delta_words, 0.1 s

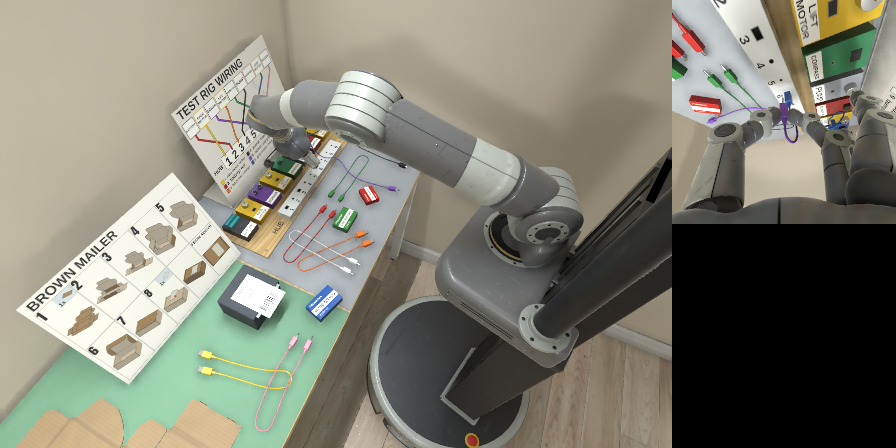R -84 867 867, 30 88 36, -65 -8 75, 5, tips 0 -15 175, 30 94 177, 0 13 177, -30 95 176. Base. Camera 1777, 0 82 58, 100 0 0

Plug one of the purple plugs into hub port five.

R right 2 near 1 ccw 19 close 5t500521490i500500500m500466481r500501500 B500500500
